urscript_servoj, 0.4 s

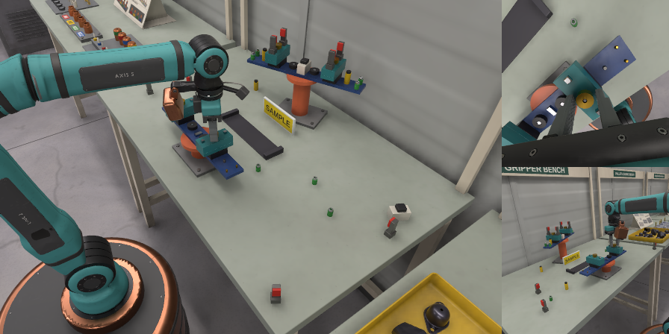R joints 1 -16 110 0 86 -162, 491 -9 154, 0 0 -100, -33 -94 -1, 32. Base. Camera 221 -806 787, 32 67 -67, 90 -44 0
servoj([0.0225, -0.2814, 1.9250, 0.0047, 1.4939, -2.8243])
rq_move(180)
set_base([0.000, 0.000, 0.0000])

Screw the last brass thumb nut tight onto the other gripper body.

servoj([0.0168, -0.2792, 1.9233, -0.0031, 1.4983, -2.8970])
rq_move(254)
set_base([0.000, 0.000, 0.0001])
